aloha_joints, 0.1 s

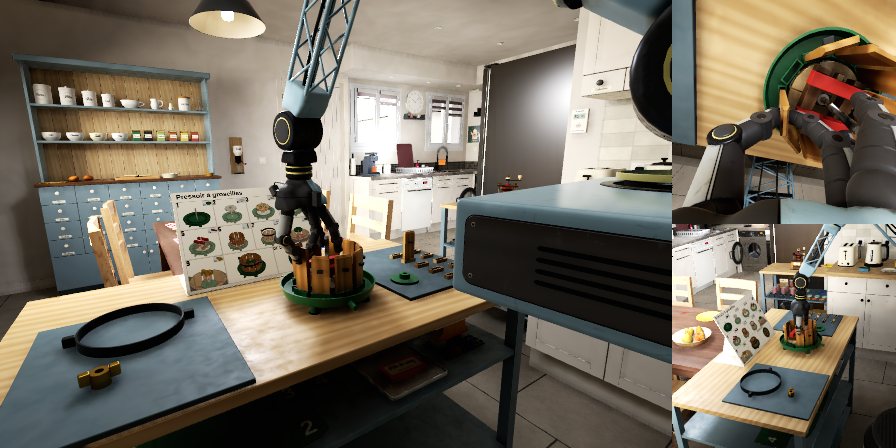R joints -13 39 -5 111 2 26 88, 686 84 140, 7 -3 -100, 16 -99 4, 3, tips 0 -14 174, 30 95 176, 0 12 177, -30 94 176. Torso joints 610. Camera 8 475 360, 79 -58 -19, -59 -81 -2
[-0.218, 0.676, -0.086, 1.944, 0.031, 0.459, 1.533, 0.02, 0.000, -0.014, 0.174, 0.030, 0.095, 0.176, 0.000, 0.012, 0.177, -0.030, 0.094, 0.176, 0.610]

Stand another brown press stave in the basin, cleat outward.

[-0.218, 0.679, -0.085, 1.937, 0.030, 0.463, 1.531, 0.00, 0.000, 0.013, 0.159, 0.030, 0.095, 0.177, 0.000, -0.030, 0.150, -0.030, 0.094, 0.176, 0.610]
